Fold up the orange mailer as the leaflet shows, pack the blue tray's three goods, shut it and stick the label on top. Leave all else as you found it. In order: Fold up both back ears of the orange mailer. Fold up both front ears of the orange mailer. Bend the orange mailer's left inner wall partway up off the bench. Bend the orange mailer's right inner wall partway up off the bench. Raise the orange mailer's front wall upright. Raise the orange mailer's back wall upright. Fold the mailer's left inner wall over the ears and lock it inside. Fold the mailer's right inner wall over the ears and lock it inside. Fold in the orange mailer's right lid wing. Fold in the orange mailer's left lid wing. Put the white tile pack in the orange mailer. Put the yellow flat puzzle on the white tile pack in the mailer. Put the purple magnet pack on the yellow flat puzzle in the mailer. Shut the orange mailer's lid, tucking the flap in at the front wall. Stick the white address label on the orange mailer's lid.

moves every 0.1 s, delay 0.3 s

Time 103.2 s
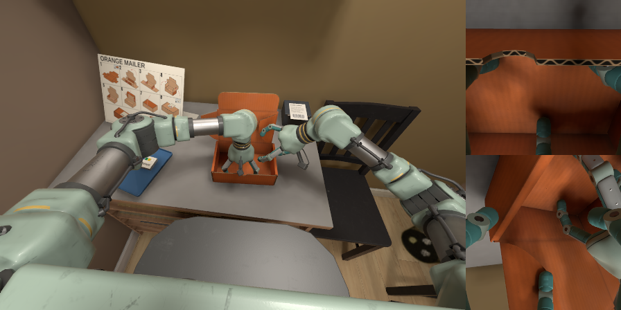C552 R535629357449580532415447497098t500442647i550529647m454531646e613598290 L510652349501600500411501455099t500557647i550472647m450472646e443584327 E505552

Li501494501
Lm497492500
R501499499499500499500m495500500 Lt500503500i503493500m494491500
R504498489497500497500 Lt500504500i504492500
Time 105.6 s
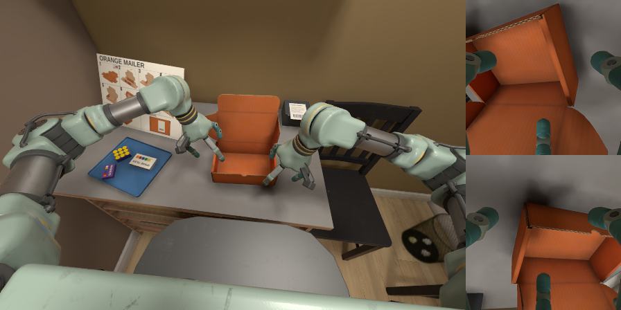C552 R537626329481598511407479531100t500442647i550529647m449529646e612579300 L479623351540592500409540492104t500560646i552470647m448470647e396579310 E505552

R468505527494512494500
R464507540493514493500 L494499500
R465507546493514493500e436495528
R474505534
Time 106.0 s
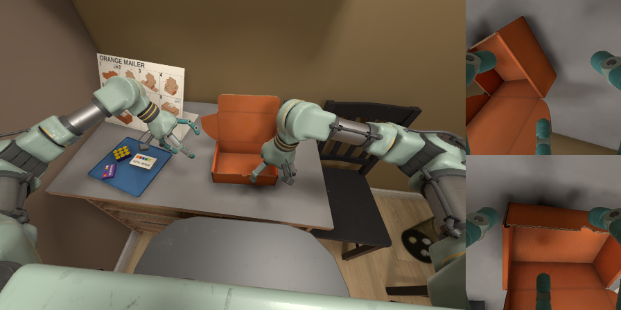C552 R529628332487599507410485540100t500442647i550529647m449529646e604577306 L461623353552585497415553504104t500560646i552470647m448470647e386581300 E505552

R487501517
hold
hold
hold
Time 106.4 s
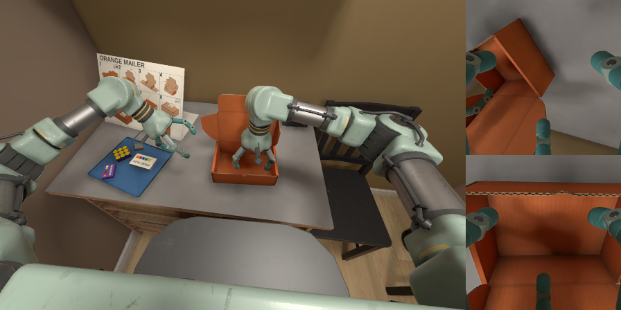C552 R518631345496600500416497554100t500442647i550529647m449529646e584574315 L459623353554584497416554505104t500560646i552470647m448470647e386581299 E505552

hold
hold
hold
R501499500
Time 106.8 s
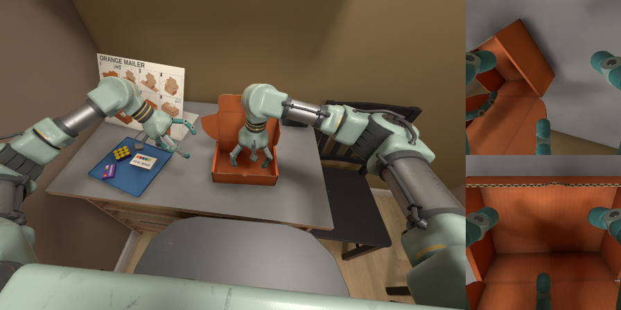C552 R517631347496600500416497555100t500442647i550529647m449529646e583574316 L459623353554584497416554505104t500560646i552470647m448470647e386581299 E505552

hold
hold
R501499499
hold
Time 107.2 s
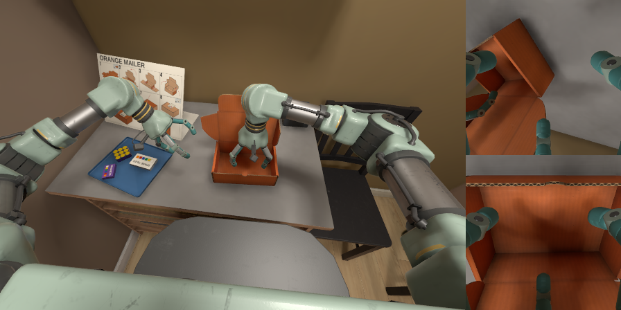C552 R517631347496600500416497555100t500442647i550529647m449529646e583574316 L459623353554584497416554505104t500560646i552470647m448470647e386581299 E505552

L501498499
hold
R501510499500501499500 L502499508
R501528501 L502500522
R501542501500500498500 L504501532
R501546502500500497500 L505502533
R501541501 L510503525
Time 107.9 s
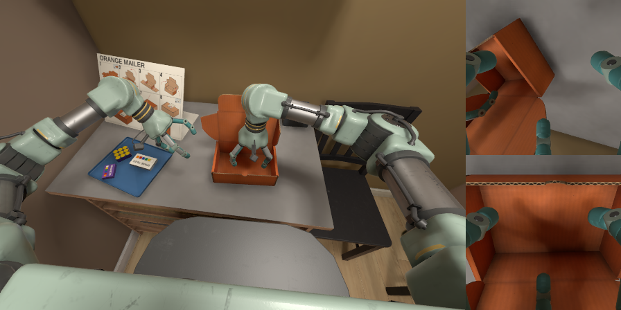C552 R517631347497600501416497555100t500442647i550529647m449529646e583575316 L459623354554584497416554505104t500560646i552470647m448470647e386581299 E505552

R501534500 L514504514
R501527498 L519504505
R501522498 L524504499
R501516498 L522504491
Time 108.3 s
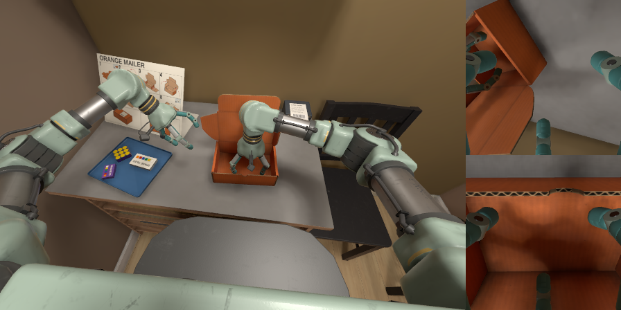C552 R517646348500600500417500555100t500442647i550529647m449529646e579584314 L460624364554584496416554505104t500560646i552470647m448470647e393581306 E505552

R502513499 L515503484
L508502477
R502513498i501502501 L504503473
L506503471
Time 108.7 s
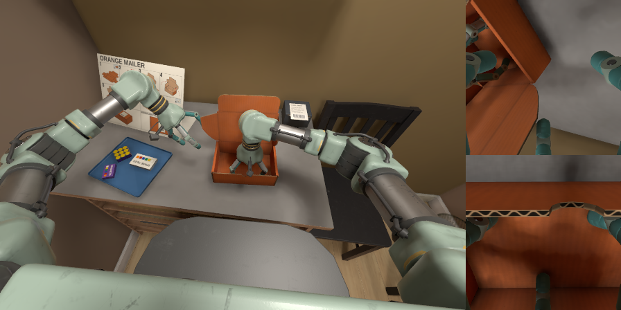C552 R517652348499600500417499555100t500442646i550528646m449529646e578589313 L467626366553584497416554505104t500560646i552470647m448470647e397583309 E505552

Rm501501501 L511503472501500500500
Ri501504501 L518502475503499500500m503499500
Rm501502502 L524502480505499500500m505498500
Rt500502501i501505501 L529502485508498500500m506497501
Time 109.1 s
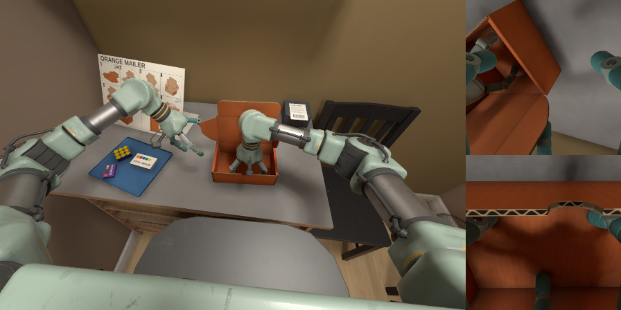C552 R517652349499600500417499555100t500441646i550527646m449528646e578589314 L470627357554584498416554505106t500560646i552470647m445471646e393585305 E505552

Rm501503502 L533502491511498500500
Ri501506501 L534502497513497499500m504495501
L534502503513497499500m503494500
L531502509512497498500m503493500
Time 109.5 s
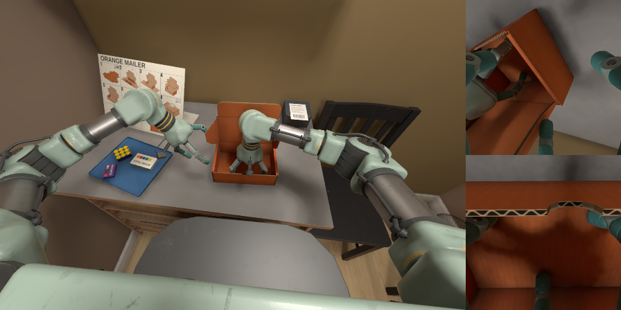C552 R517652349499600501417499555100t500441646i550527646m450528646e578589314 L475628352553585503415553506104t500560646i552470647m447474646e392587304 E505552

Ri501506501 L528501515511498499500
Rm500503501 L524501521509498499500m500495500
Ri501507501 L519501524507499500500m498496500
L513501521m496497500
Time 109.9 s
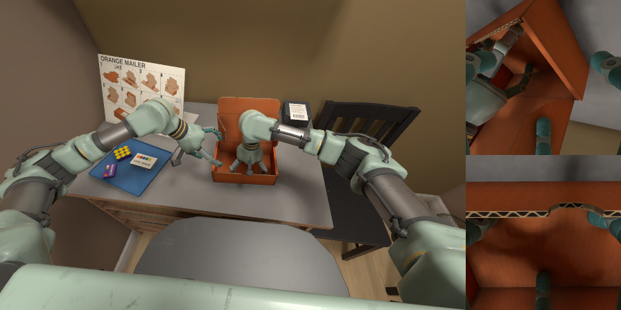C552 R517652350499600501417499555099t500442647i550528646m450528647e578589314 L487629353554582519416553511102t500560646i552470647m451470647e398593305 E505552

Rm500503500 Lm495497500
Ri501507501 L503500506501500500500
Lm494498499
Ri501508501 Lm494499499
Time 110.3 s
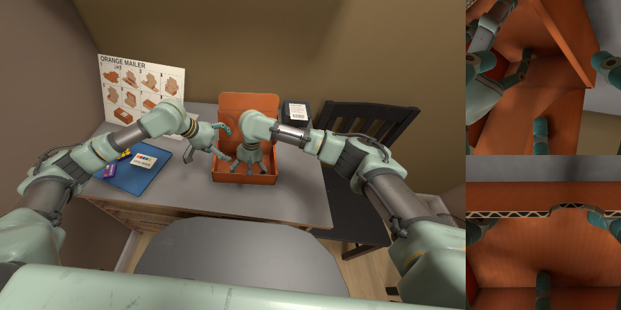C552 R517652350499600501417499555099t500442647i550528646m450529647e578589314 L492629360554580525416552514103t500560646i552470647m452468647e403595308 E505552

Lm494499499
Lm494500499
Lm494501499
Rt500498501i504509501m499504501 L499499498
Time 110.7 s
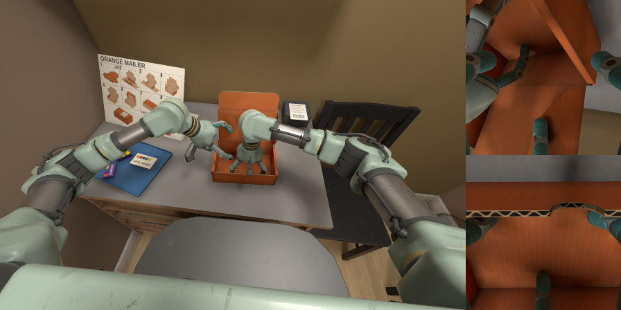C552 R517652349499600501417499555099t500442647i550528647m450529646e578589314 L493629361554580526416552514104t500560646i552470647m451467647e403595308 E505552

Rm498504501 L492497488497500503500m494502500
Rt500497500i504510500 L486495478495500505500
R501511498i505510500 L481494475494500507500m497502500
R502506498t500496499m497505500 L481495478494500507500
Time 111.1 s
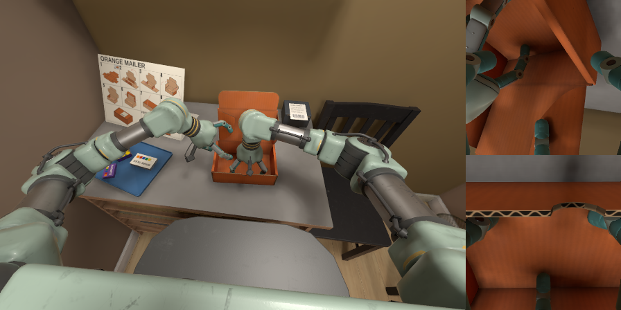C552 R517652349499600500417499555099t500443647i550528647m450529647e578589314 L493629360554580526416552514105t500560646i552470647m447468646e402594308 E505552

R502490498t500496500i504507500 L480496483495500507500m500501500
R502472498i503504500 L481497487495501506500m501500500
R500451498t500500501i501499500e504469510 L481497490496501505500
R501440497t500502500i498494500m500498500e506462511 L481497491496501505500m502500500
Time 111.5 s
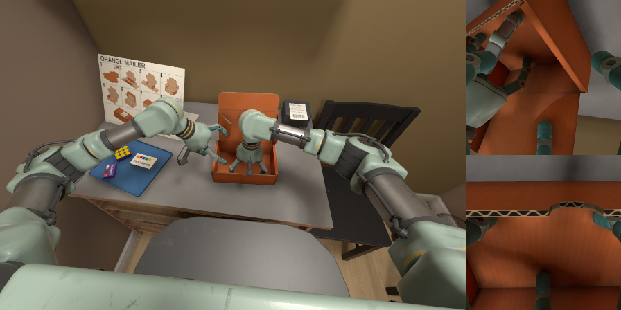C552 R517652349499600501417499555104t500441647i553534647m450529647e578589314 L487628353549585522413547511106t500560646i552470647m444470646e398590307 E505552

R501445495501499501500i497493500m501497500e507467508 L482496492497500505500m503500500
R505456490501498502500 L484495495497500506500
R516470475503496506500 L487494497497500507500
R529480460505494508500 L489493499497501508500
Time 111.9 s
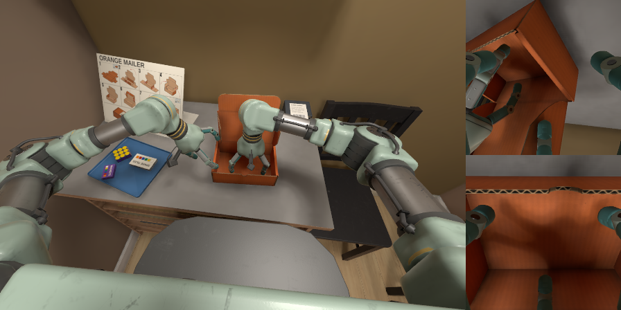C552 R517638348500600501417499555109t500439647i554534647m447533647e581577316 L480628348543589516410542509106t500560646i552470647m446470646e394585304 E505552

R542488453506492510500m500499500 L491490499497500508500
R551491456506491510500 L492488499497500508500
R558494469504490508500e566513455 L492488499497500509500
R561495482503488506500e559511453 L490489500497500509500
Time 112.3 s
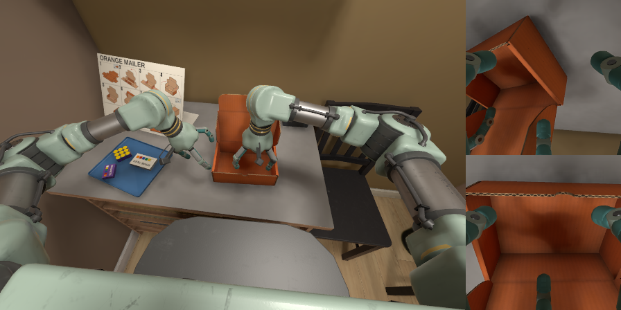C552 R523628339493600505414492551105t500440647i552531647m448531647e596574311 L475626347536592513407535508104t500560646i552470647m447470646e393581306 E505552

R562496492502486504500e552509453 L488491500497500509500
R562495499502485504500 L483493502496500509500
R559494502503483504500 L476497503495500512500
R556492505503481504500 L467499506495500515500
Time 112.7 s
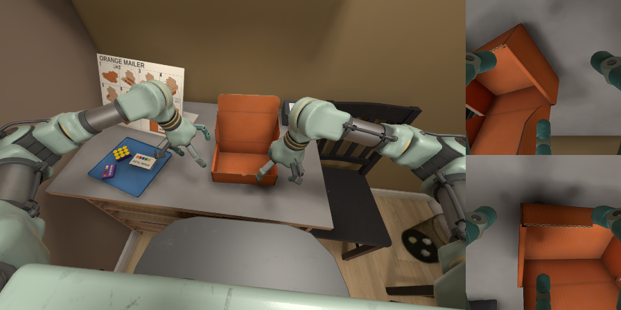C552 R538626331484598508411482541105t500440647i552531647m448530647e613577300 L471623348528596510404527507104t500560646i552470647m448470646e393576309 E505552

R552489509503480504500 L457501509495500517500
R546488511503481504500 L454502510495500516500e499491501
R531491508502486503500 L465502508496500511500e500495501
R515495504
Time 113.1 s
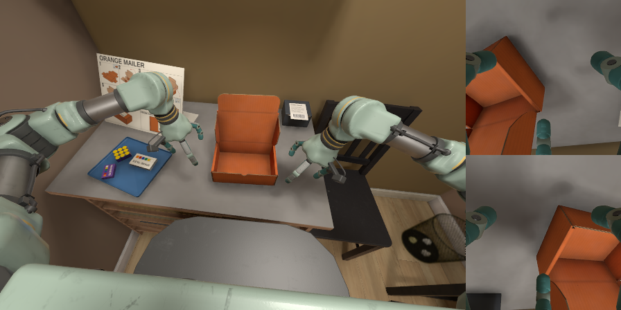C552 R558624331477597508406476523105t500440647i552531647m448530647e627577285 L464622349515599505401515506104t500560646i552470647m448470646e394571311 E505552

hold
L498499499
hold
hold
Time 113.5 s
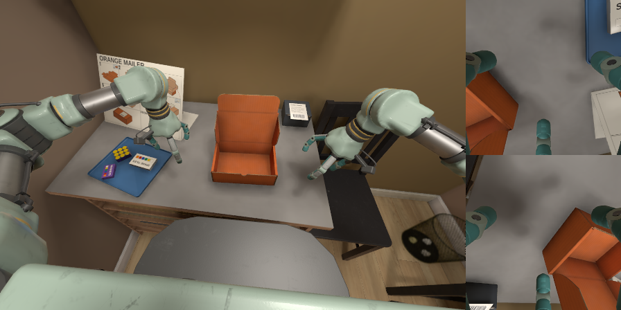C552 R570622334472596505404472505105t500440647i552531647m448530647e632576278 L451623351501600500400501506104t500560646i552470647m448470646e393568311 E505552

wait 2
Lt500504501i503498501m497498501
Lt500511502i510494502m491494502
Lt500516502i515491501m485491501
Lt500514500i515491499m485491499
Lt500510499
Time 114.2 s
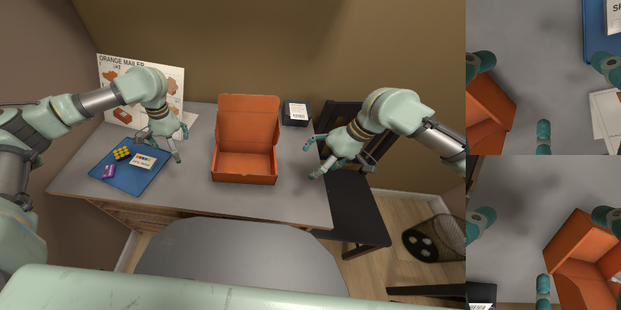C552 R570622334472596505404472505105t500440647i552531647m448530647e632576278 L451623351500600500400500506106t500561646i553470647m447470646e393568310 E505552

Lt500506499
Lt500504499m498499500
hold
hold
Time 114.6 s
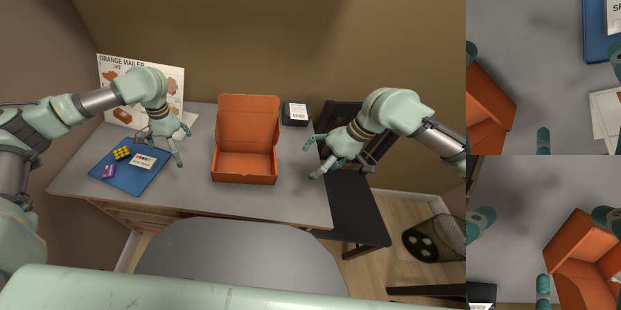C552 R570622334472596505404472505105t500440647i552531647m448530647e632576278 L451623351500600500400500506142t500579647i570460647m430460647e393568310 E505552

Rt500496501i503501501m497502501
Rt500488501i509505501m491506501
Rt500483500i515508500m485509500
Rt500485500i515509499m485509499
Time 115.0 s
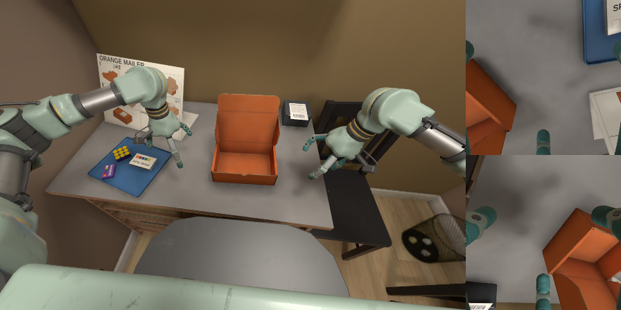C552 R570622334472596505404472505105t500440647i552531647m448530647e632576278 L451623351500600500400500506142t500582647i571460647m429459647e393568310 E505552

Rt500491500
Rt500493499
Rt500497499
hold
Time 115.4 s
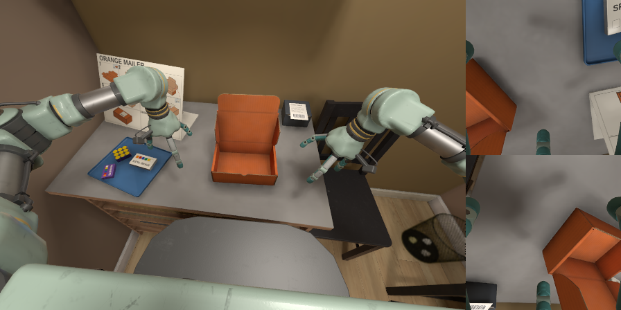C552 R570622334472596505404472505141t500422647i568539647m432540647e632576278 L451623351500600500400500506142t500582647i571460647m429459647e393568310 E505552

L496499499500499500500t500495500i496502500m505503500
L481500501500493500500t500488500i490506500m511506500
L464501504500486500500t500488500i490506500
L453502506500482500500t500490500i490505500m509505500
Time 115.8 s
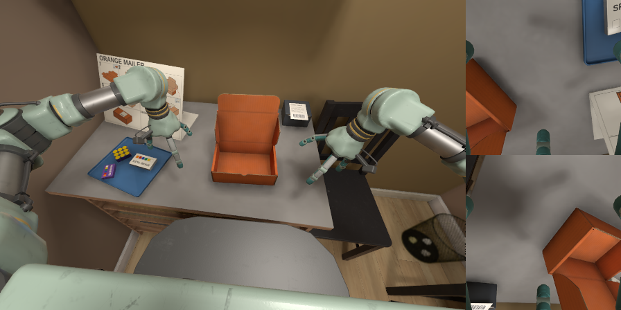C552 R570622334472596505404472505142t500418647i571541647m429541646e632576278 L451623351500600500400500506142t500582647i570460647m429459647e393568310 E505552

L451504506500480500500t500494500i490505500m509505500
L454507505500480500500t500495500i490505500m509505500
L458509504500480500500t500495500i491506500m509505500
L462510504500480500500t500494500i491506500m509505500
